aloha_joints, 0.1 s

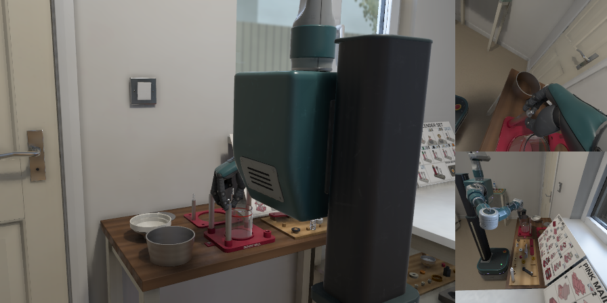R joints 71 58 -83 128 83 -50 -8, 391 -42 129, -1 4 -100, 25 97 4, 8, tips 11 34 124, 27 57 127, 7 58 126, -10 43 56, -22 41 51. Torso joints 672. Base. Camera -461 449 445, 86 -49 -18, -49 -87 2
[1.245, 1.015, -1.452, 2.226, 1.453, -0.874, -0.147, 0.09, 0.011, 0.034, 0.124, 0.027, 0.057, 0.127, 0.007, 0.058, 0.126, -0.010, 0.043, 0.056, -0.022, 0.041, 0.051, 0.672, 0.000, 0.000, 0.000]

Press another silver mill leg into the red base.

[1.247, 1.014, -1.451, 2.225, 1.454, -0.876, -0.146, 0.12, 0.012, 0.033, 0.124, 0.027, 0.060, 0.127, 0.006, 0.061, 0.126, -0.010, 0.042, 0.056, -0.021, 0.041, 0.052, 0.672, 0.000, 0.000, 0.000]
